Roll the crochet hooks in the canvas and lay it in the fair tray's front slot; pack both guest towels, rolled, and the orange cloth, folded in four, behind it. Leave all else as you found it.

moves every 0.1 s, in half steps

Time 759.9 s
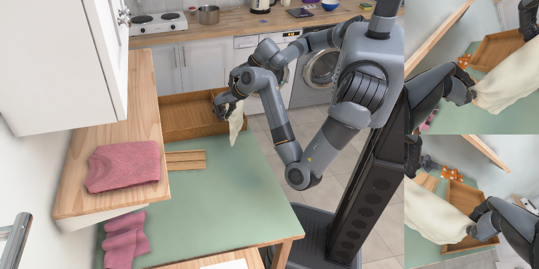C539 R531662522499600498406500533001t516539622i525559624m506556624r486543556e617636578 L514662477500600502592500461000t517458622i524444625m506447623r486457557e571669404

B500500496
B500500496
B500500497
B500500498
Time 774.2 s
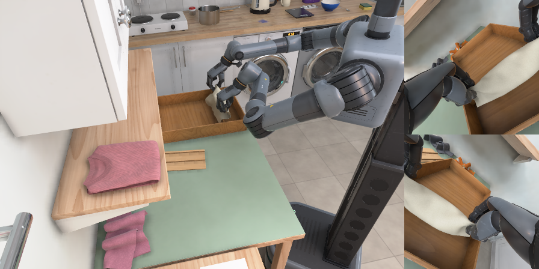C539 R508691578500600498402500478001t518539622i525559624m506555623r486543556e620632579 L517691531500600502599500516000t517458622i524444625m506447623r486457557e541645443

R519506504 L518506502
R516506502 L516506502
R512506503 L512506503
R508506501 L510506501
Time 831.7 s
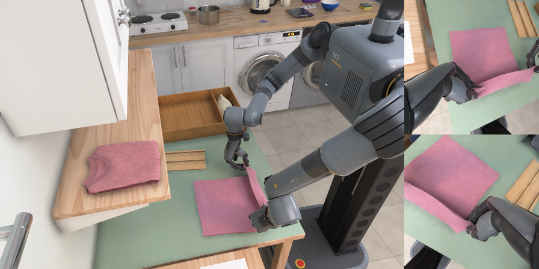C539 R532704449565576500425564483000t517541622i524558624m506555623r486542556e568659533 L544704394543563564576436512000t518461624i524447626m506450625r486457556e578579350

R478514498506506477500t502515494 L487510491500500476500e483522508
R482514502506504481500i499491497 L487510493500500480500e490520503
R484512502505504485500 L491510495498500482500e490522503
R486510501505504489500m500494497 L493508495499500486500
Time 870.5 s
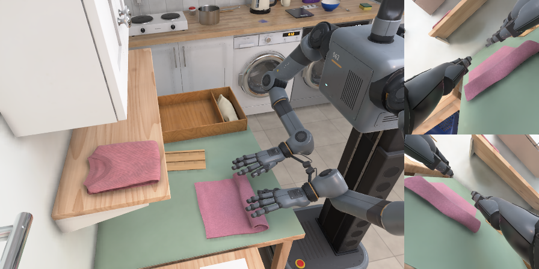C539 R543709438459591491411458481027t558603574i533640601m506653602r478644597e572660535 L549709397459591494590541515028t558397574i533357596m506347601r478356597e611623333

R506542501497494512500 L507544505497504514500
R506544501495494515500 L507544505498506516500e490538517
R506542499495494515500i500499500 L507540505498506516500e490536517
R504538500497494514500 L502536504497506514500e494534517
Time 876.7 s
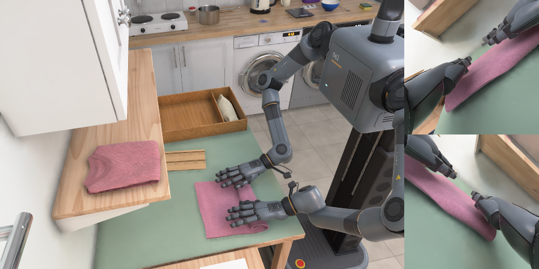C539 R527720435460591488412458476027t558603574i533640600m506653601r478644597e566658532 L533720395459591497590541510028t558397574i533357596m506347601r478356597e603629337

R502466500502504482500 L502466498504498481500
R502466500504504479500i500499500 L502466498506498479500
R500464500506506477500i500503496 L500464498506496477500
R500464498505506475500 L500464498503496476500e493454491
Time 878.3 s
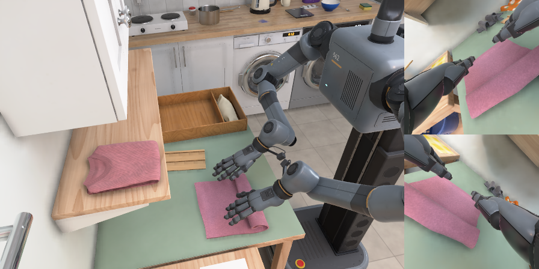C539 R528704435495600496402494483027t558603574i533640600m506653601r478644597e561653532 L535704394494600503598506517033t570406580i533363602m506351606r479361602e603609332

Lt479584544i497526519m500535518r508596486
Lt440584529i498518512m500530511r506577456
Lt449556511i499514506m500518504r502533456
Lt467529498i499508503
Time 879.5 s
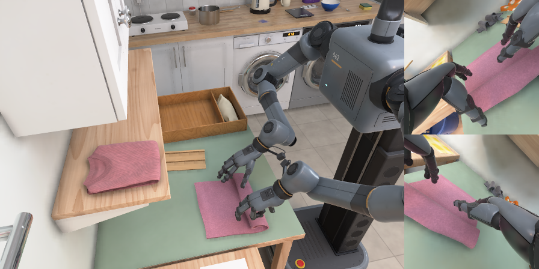C539 R528704435495600496402494483056t576551608i530619617m506628619r484579617e561653532 L535704394494600503598506517096t517512622i529394623m506393624r487459567e603609332

Rt443439514m500479505
Rt464466499r500492476
Rt485487496r500499493
Rt494496499i500499500m500498500r500500495 Li500501501m500501500
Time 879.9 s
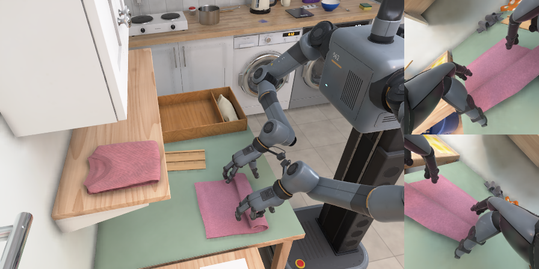C539 R528704435495600496402494483096t520489622i529605624m506607624r487540571e561653532 L535704394494600503598506517096t517512622i529394623m506393624r487459567e603609332

hold
Rt499503501i500499500m500497500 L502500500t500498500i500503501m500503500
R502500500500500502500 L504500500498500502500t500497501i500504502m500502501
Rt500504501i500501499m500498500 L506500501i500504501m500502500
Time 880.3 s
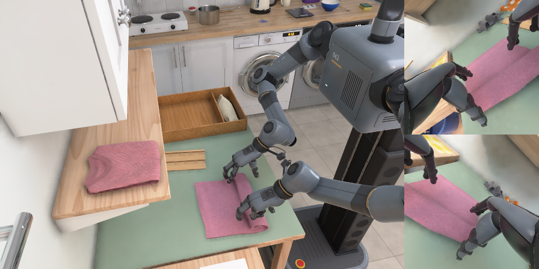C539 R528704435494600496402493483096t517490623i528599626m506605624r487540567e561654532 L535704394493600503598507517096t517511622i529396624m506395624r487459567e603609332

R504500502498500504500t500502501i500501500 L506500501500500502500t500497501m500501500
R504500502498500504500t500505502m500497501r500500499 L506500503500500504500t500494502i500503501m500503501r500500499
R506502501498500504500t500503501i500501499m500495501r500499500 L506500503498500504500t500497500i500499499m500504500r500501500
R506502501499500506500t500504500i500497499m500493500r500499500 L508502503498500504500t500495500i500501499m500507500
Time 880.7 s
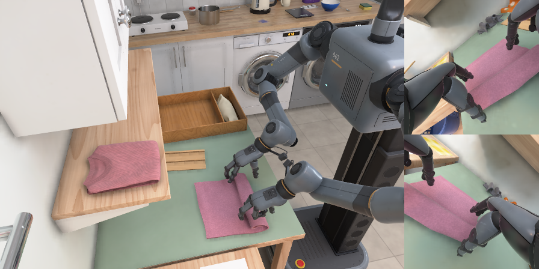C539 R529705435491599495402490483089t517495624i528599626m506601625r487540566e562654533 L536704394490600502598509517089t517506624i528403626m506398625r487460566e604610332

R506502501501500506500t500508500i499492499m500489500r500500501 L508502503498500504500t500492500i499506499m500510500
R504502502500500504500t500510500m500489500 L508502503498500504500t499500500i501495499m500499500
R504504500498500504500t500509499i499492499m500489500 L506504501498500504500t500503499i501492498m500501500r500499500
R504504500499500506500t500508499i500496500m500495500 L506504501498500504500t500498499i500498498m500505499
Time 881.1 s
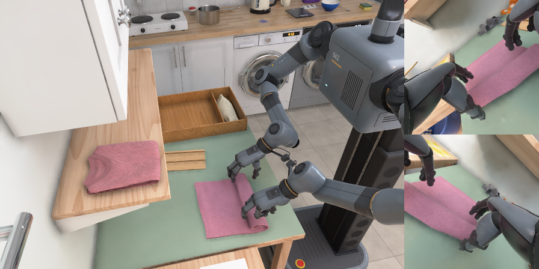C539 R530705435487599494402487483067t517505624i527590625m506588625r487540567e563655533 L538705395487599501598512517086t517504624i528400626m506403625r487460567e605612332

R504504500499500506500t500509500i499492500m500495500 L504504502498500504500t500491499i499509499m500511500
R502504502499500506500t500504500m500495500r500500499 L504504502499500506500t500490500i499509499m500512500
R502506502t500504500m500495500 L502506500t500489500i499509499m500510500
R500506500500502504500i500495500m500495500 L502508500500500502500t500495500i499511500m500505500
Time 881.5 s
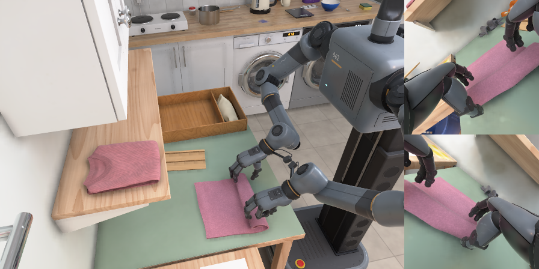C539 R531706435483598494403482483054t517512624i527583625m506583625r487540567e564655533 L539706395484599500597516517065t517494624i528410625m506415625r487459567e605613332

R500510500t499503500i500495500m500495500 L500510500t500497500i499506500m500504500
R500514500500500500500t499503500i500495500 L500512500t500497500i499505500
R500516500t500502500i500499500 L500514500t500497500i500503500
R500516500t501500500i500499500 L500516500t499500500i500501500
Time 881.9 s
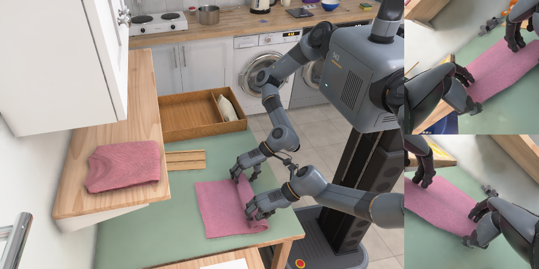C539 R530709435482598494403482483045t517515624i526577625m506577625r487540566e565656532 L539709395483599500597516517052t517488624i527419625m506420625r487459567e605615333

R502514500t500501500i500498500m500498500 L500514500t500496500i500503500m500504500r500500499
R502510500t500506499i500496499m500496499r500500499 L500512500t500498500i500501500m500501500r500501500
R500508500t500501500i500499500m500499500r500500501 L500508500t500495500i500503500m500502500
R500508502t500501500r500500501 L500506500t500499500i500500501m500499500
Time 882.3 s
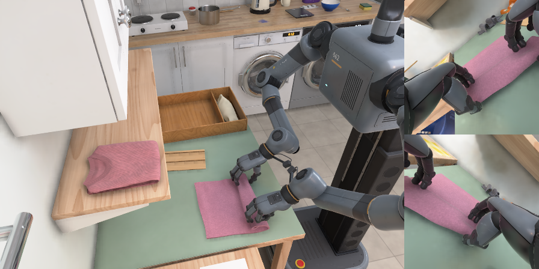C539 R530711435482598494403481483040t517519623i526575624m506575624r487540566e565657532 L539711395483599500597516517047t517486624i526421625m506422625r487460567e604617333

R500508502t500499500 L500504500i500499500m500499500
Ri500501500e494496501 Lt500501500i500499500
hold
hold
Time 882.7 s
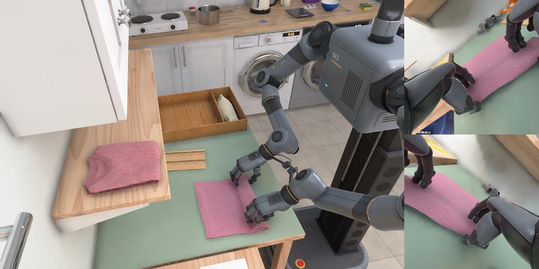C539 R530712435482598494403482483042t517518623i526576625m506576625r487540567e565656532 L539712395483599500597516517048t517485624i526421625m506421625r487460567e604617333

hold
R502498500498500502500t500501500i500499500m500499500 L502500502500500502500t500499500e496500502
R504500500498500504500t500506499i500497499m500497499r500500499 L504500502498500504500t500494499i500503499m500503499r500499499e498500500
R504500500498500504500t501511498i500494499m500494498r500500497 L504500502499500506500t501489498i500505499m500505499r500500497e500502500
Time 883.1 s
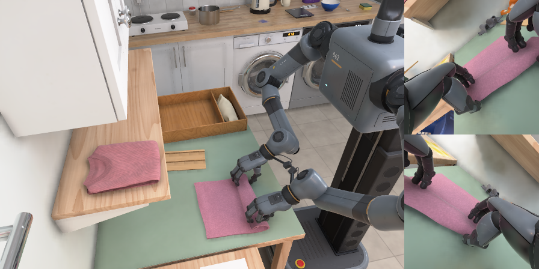C539 R531712435480598493403480484037t517521623i526574624m506574624r487540567e565656532 L539712395481598500597519517043t517482623i526423624m506422624r487460566e604617333

R504500500498500504500t501513498i499493499m500493498 L504500502501500506500t501486498i499507499m500507499
R504500500500500504500r500500497 L504500502500500504500t501489498i500506499m500506499r500500497
R504500502500500504500t500507499i500496500m500496500r500500497 L504500502498500504500t500492499i500506500m500506499r500500497
R504500502499500506500t500505500i500496500m500496500r500500497 L506500501499500508500t500494499i500505500m500505499r500500497
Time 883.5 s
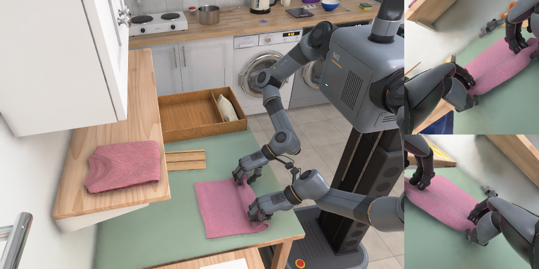C539 R532712435477597492404476484019t518532621i525568624m506568623r487540562e566657532 L540712395477597499596523516023t518469621i526430624m506430623r487460562e605618333

R504500502497500508500t500505500i500496500m500496500r500500497 L506500501499500510500t500495500i500504500m500505500r500500497
R504500502499500510500t500505499i500495499m500496499r500500497 L506500499499500510500t500496500i500504500m500504500r500500497
R504500502499500510500t500505499i500495499m500495499 L506500499497500510500t500496500i500504500m500504500
R504502500499500510500t500505499r500501497 L504500500497500512500t500496499i500504499m500504499r500499498
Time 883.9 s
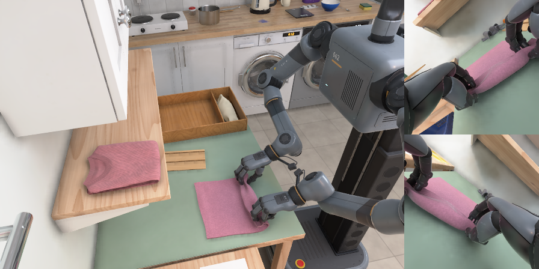C539 R532711435470595491406469484012t518535621i525564623m506563623r487540559e567658532 L541712395469595498594531516013t518465621i525435624m506434623r487460559e606621334

R502502500499500508500i500496500m500497500 L504500502499500510500t500495499i500504499m500505499
R502500500498500504500t500505499i500496500m500497500 L502500502501500506500i500504500r500499499
Rm500496500r500501499 Lt500496499r500499499
Rt500504499 Lt500496499i500503500m500504500r500499499
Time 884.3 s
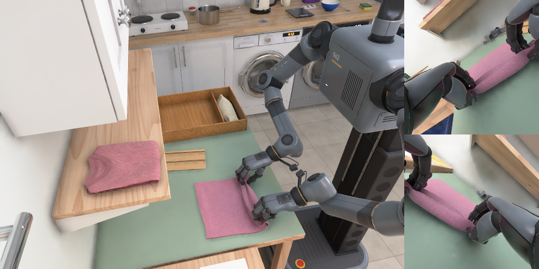C539 R533711435467594490407466484008t518537621i525562624m506561623r487542557e567658532 L541712396465594498592535516009t517463621i525438624m506437623r487458557e607622334

Rt500504499i500497499m500496499r500501499 Lt501495499i500503499r500499499
Rt500505499i500496500m500496499 Li500503499m500504499r500499499
Rt500506499r500501500 Lt501494499i500504499m500504499
Ri500496499 Lm500504499
Rt500507498i500495499m500496499 Lm500504499
Lt501494498i500504499m500504499
Rt500507498m500496499 Lt501493498m500504499
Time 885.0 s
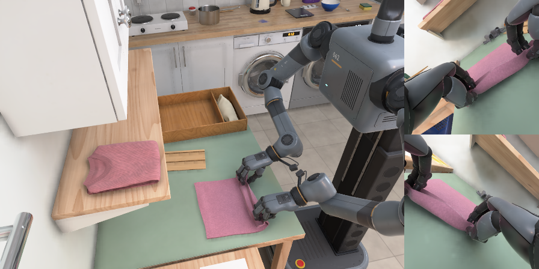C539 R533711435467594490407466484004t518538622i525559624m506558624r486543556e567658532 L541712396465594498593534516004t517461622i525440624m506440623r486457556e607622334

Rt500508498m500496499 Li500504499
Ri500495498m500495498
Rt500509497 Li500504499m500504499
Ri500494498
Li500505499
Lt501493498
hold
Lm500504499
Lt502492498
R498500502 L500500498500500498500i500505499
R498498502502500496500 L500498498500500496500m500505498
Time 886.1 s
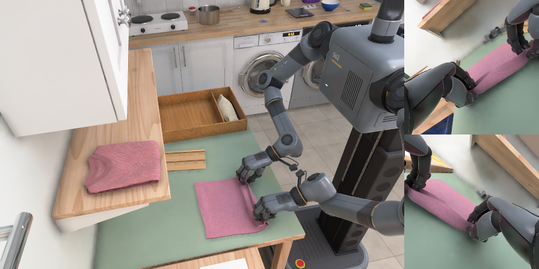C539 R533711435468594491407467484003t518539622i525559624m506558624r486543556e567658532 L541712396466594498593534516003t517461622i525441624m506441624r486457556e607622334

R498496500501500492500 L498496500501500492500i500506498
R498494500501500492500 L498494500501500490500t501491497
R496492500503500490500 L498492498501500488500
R494490501503500486500 L496490498503498486500
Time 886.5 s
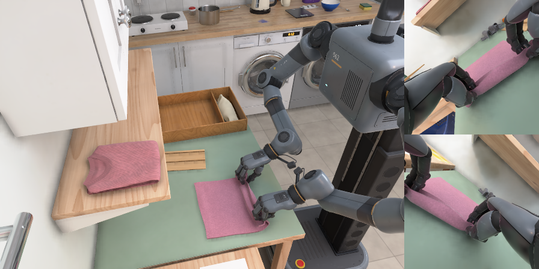C539 R532710435475597492405474484003t518538622i525559624m506557623r486543556e567657533 L541710395474597499595526516003t516461622i525441624m506442624r486457556e607619333

R494490499504500483500 L494488499504498483500
R492490499504500481500e484490498 L494490499502500482500
R492488499504500479500 L492490499502500480500
R490490499504500479500 L492490497504500477500e484468500
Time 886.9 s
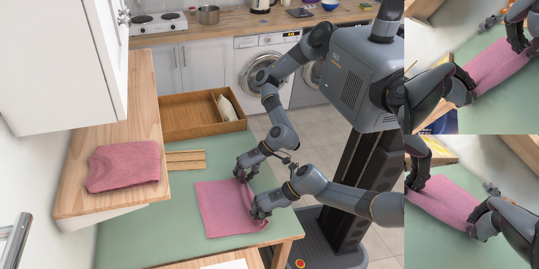C539 R531708435490599495402489483003t518538622i525558624m506557623r486543556e564656532 L540708395489599501598511517003t516461622i525442624m506442623r486457556e605615332

R490490499504500479500 L490490497504500477500
R490492499503500476500 L488492497503500476500
R486492499505500473500 L486492497503500474500
R482492498505500471500m500496499 L483492496505500469500
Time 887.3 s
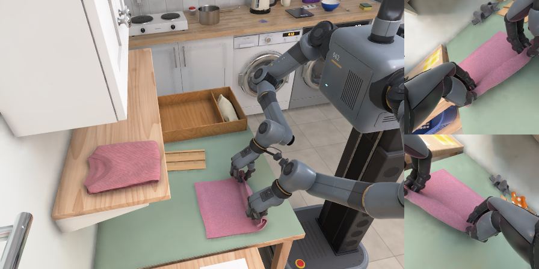C539 R529706435508600498402508483003t518538622i525558624m506557623r486543556e561654531 L538706395508600504598492517003t516462623i525442624m506443623r486457556e601608333

R479492496505500469500 L481492496505500467500
R479494496505500469500 L479494496505500469500
R479494496507500469500e476482478 L479496494505500469500
R480496498507500469500 L479496494505500469500
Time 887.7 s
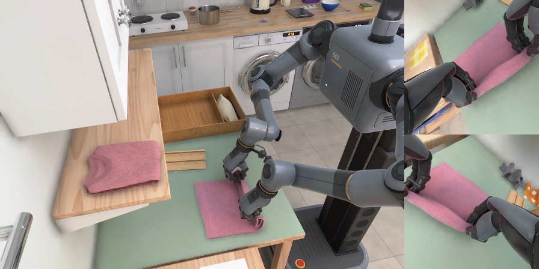C539 R525705434532595502407532484002t518538623i524557624m506556623r486543556e557651526 L534705394531595508593468516003t516462623i525442624m506443623r486457556e593602336

R482498498505500469500 L481498496505500469500
R482500498505500471500e493494489 L483500496505500469500e457480527
R482502498505500473500e483488472 L483502496505498471500e459486526
R484504498505500475500 L484504498505498473500e462496526
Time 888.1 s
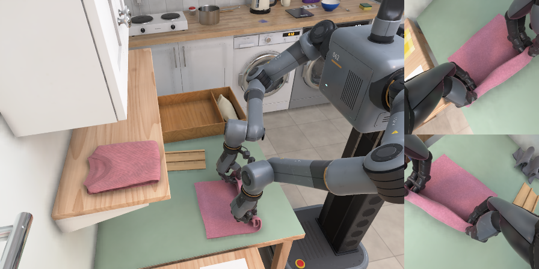C539 R522705433551586506416552485002t518538623i524557623m506555623r486543556e553648521 L530705393551585512584448515003t516462623i524442624m506443623r486457556e584598341

R484504498503498476500 L486504497503500476500
R484506498503498476500 L486506497503500476500
R486506497505500475500 L486508497503498476500
R486508497505500475500 L486508497505498475500
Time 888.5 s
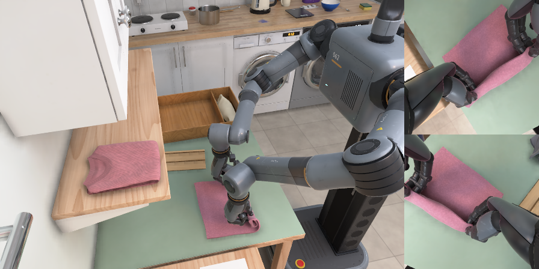C539 R519706433567574509427567487002t518538623i524557623m506555623r486543556e550646513 L527706393566574515573433514003t516462623i524442623m506443623r486457556e577600347

R488510499504498479500 L488508497504500477500
R490508499502500482500 L490508499504500481500
R492506501502500484500 L492508499502500484500
R492506501503500488500 L494506499501500486500
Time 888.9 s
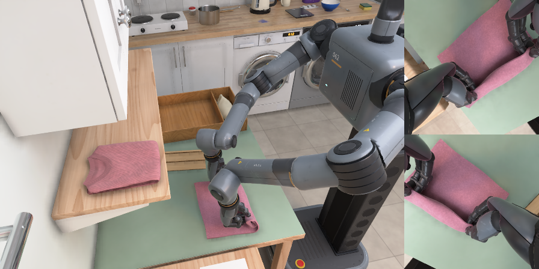C539 R518707432576564511438577488002t518538623i524557623m506555623r486543556e548644505 L526707393576563517562423512002t516462623i524442623m506443623r486457556e572605352

R494506501503500492500 L496504500501498490500
R498502498501500494500 L496504500501498494500
R500500500
hold
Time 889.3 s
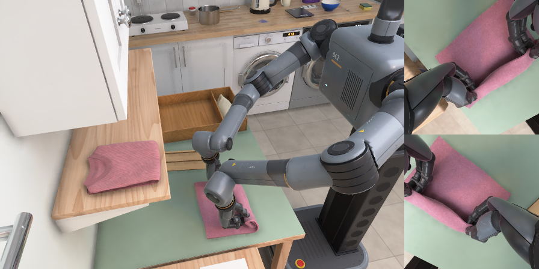C539 R517708432579560511441580488002t518538623i524557623m506555623r486543556e548643502 L525708393578560518559420511002t516462623i524442623m506443623r486457556e570608355

R500500502
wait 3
R500500500
hold
Rt500508497i500497499 Lt502492497i500504499
Rt500507498i500497500m500499500 L500498498t502493498i500503500m500502500
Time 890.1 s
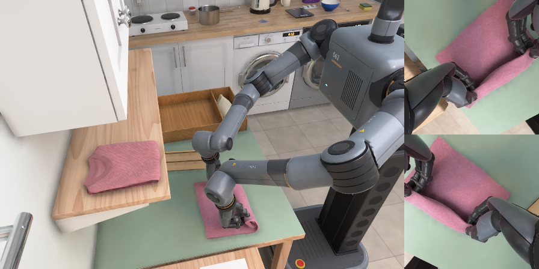C539 R517708432579561511440580488002t518537623i524557623m506555623r486543556e548643502 L525708393578560518559420512003t516462623i524443624m506443623r486457556e570608355

R498498500t500506498i500498500r500500501 L498498498t501494498i500502500m500501500r500500501
Rt500501499i500501500m500502500r500498504 Lt501499499i500499500m500499500r500501504
R496500500t499494500i501506500m500508501r500499505 L496500500t500506500i501495500m500494501r500503507
R494500499t499490501i501509501m500511502r500498507 L494500499t500511501i501492500m500491501r500501505
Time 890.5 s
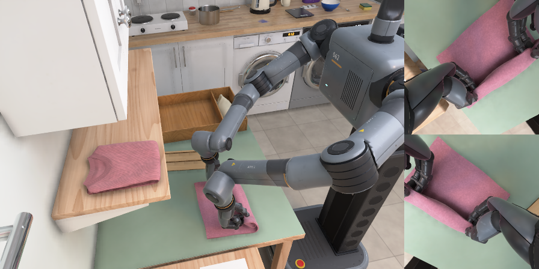C539 R516708432579561511440580488010t517534623i525561624m506561624r487542561e548643502 L524708392578560518559420512010t517466623i525439624m506439624r487459562e570608355

R490498497t499492501i501506501m500507501r500499507 L492500499t500508501i501494500m500494501r500500506
R486498497t500493500i500505500m500505500 L486500497t500507501i500495501m500495501r500500505
R483498496t500496500i500503500m500504500 L482498498t500504500i500496500m500496500
R481498496m500503500 L482498498i500497500
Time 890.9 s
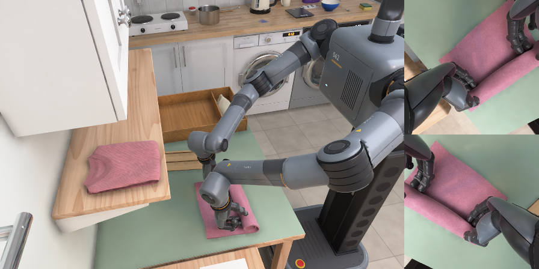C539 R513707432579560511441580489026t517526623i525568625m506568625r487541567e547641499 L521707392578560518559420512025t517474624i525432624m506432625r487459567e569609356

R484496498498500504500t500498500i500502500m500502500 L486496497498500504500t500503500i500498500m500498500
R492494499497500514500 L492494497497502514500t500502500e505480489
R500488500497500524500t500497500i500503500m500502500 L500486498496500523500t500502500i500498500m500498500
R506478501495500531500i500502500 L506476501493500531500t500502500
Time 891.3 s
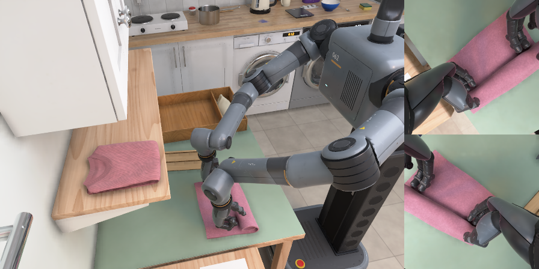C539 R511706431570570510431571487030t517523623i526570625m506570625r487541567e547641502 L519706391570570516568428513030t517476623i526430625m506430625r487459567e570605354

R508472503493500533500t500497500i500502500m500502500 L508472501494500535500t500503500i500497500m500497500
R510472503493500533500 L510472501494500535500t500502500i500498500
R508478501493500533500t500498500i500502500m500502500 L510478501493500533500t500502500i500498500m500498500
R508486501493500533500i500502500m500502500e507504544 L510488501495500533500
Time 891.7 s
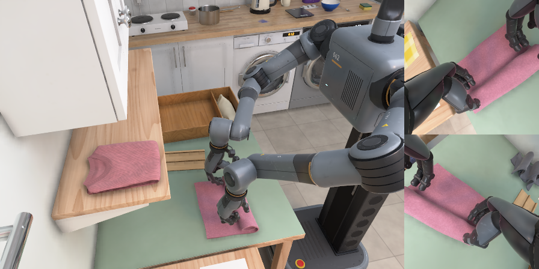C539 R512701432550587506415550484035t517521623i526572625m506572625r487541567e549644514 L520701391549586512585449516035t516479623i526427625m506427625r487459567e578597346

R512494501494500535500t500498500i500503500m500503500 L510494501496500535500t500502500i500498500m500498500
R514496503494500535500i500502500m500502500 L514496503494500535500
R516498502493500533500t500498500i500502500m500502500 L519498504494500535500t500503500i500498500m500498500
R519500504493500533500 L519498504494500535500e540514474
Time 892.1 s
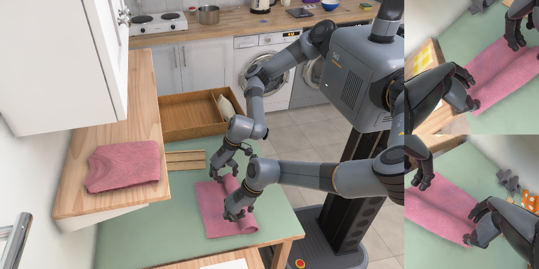C539 R514700432525597501405525482039t517519623i526575625m506575625r487541567e551646523 L523701392525597508595474518039t516481623i526425625m506425625r487459567e587598339

R523502504496500535500t500498500i500502500m500502500 L520500502494500535500t500502500i500498500m500498500
R523500504494500535500i500501500 L521500504494500535500
R523500504493500533500t500498500i500502500 L523500504494500535500t500502500i500498500m500498500
R523502506495500529500i500501500m500501500 L521500504495500531500
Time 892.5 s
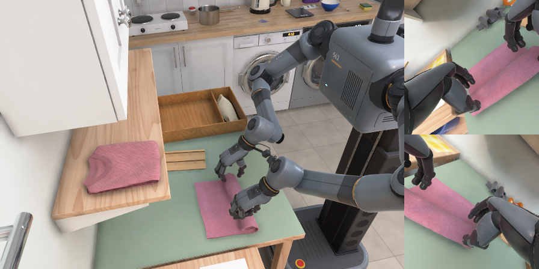C539 R519701433500600497402499481043t516517623i526577625m506577625r487541567e556650529 L527700393500600503598500518043t516483623i526423625m506423625r487459567e596603335

R521502504497500524500t500498500i500501500m500501500 L518502502495500527500
R514502503496500521500e509504511 L516502500496500521500i500499500m500499500
R510502503498500516500 L512502503498500516500
R510502503497500512500 L508502503497500512500
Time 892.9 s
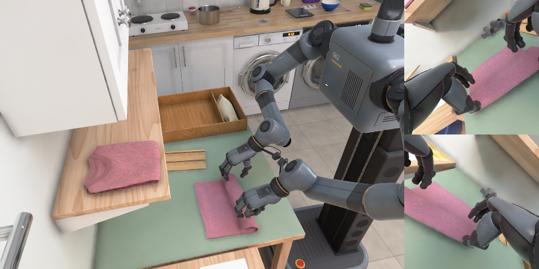C539 R521701433485599494403485481045t516516623i526577625m506578625r487541567e559651531 L530701393485599500597515518045t516484623i526422625m506422625r487459567e601608333

L506500501499500508500
hold
R500498500
hold
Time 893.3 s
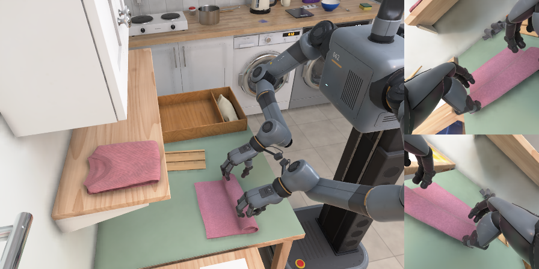C539 R522701433484599493403483482045t516516623i526577625m506578625r487541567e560652532 L530701393482598500597517518045t516484623i526422625m506422625r487459567e602609333

R500500500
R502502500500498504500 L500502500498500502500
R504502500499498508500 L504504502499500506500
R504506502497498510500t501503500i500499500m500498500 L508506501499498510500t501498500i500501500m500501500
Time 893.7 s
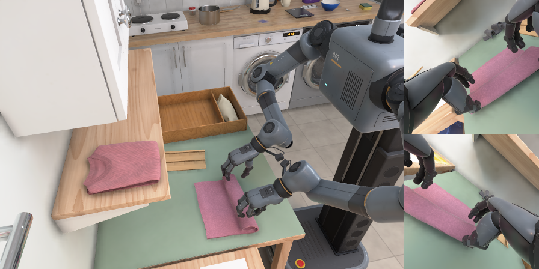C539 R522701433480598493404479481045t516516623i526577625m506577625r487541567e560652532 L531701393479598499596520518045t516484623i526422625m506422625r487459567e602610333

R506510501495498515500t501507500i500497500m500496499r500500498 L510508501497498514500t501493499i500503500m500503499r500500498e500516502
R506512501496498521500t500501500i500499500m500499500r500499500 L508512503496498521500t501500500i500501500m500501500r500500499
R506514501495496525500t500504500i500497500m500498500r500500499 L510516503495498525500t500496500i500502500m500502500
R508516501495494527500t500501500r500500501 L510518503495498527500t500500501i500502500r500500501
